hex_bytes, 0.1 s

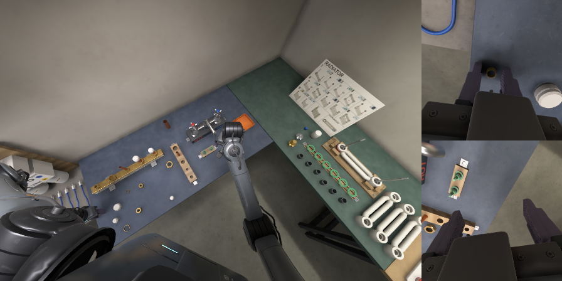R 82 713 237, 0 100 0, 93 0 -37, 94. L -640 932 -89, 0 100 0, 84 0 54, 32. Base. Head 22 69. Camera 945, 0 93 36, 100 0 0

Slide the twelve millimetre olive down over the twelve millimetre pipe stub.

800800800800800800000800800800800800800FFC800800800800800
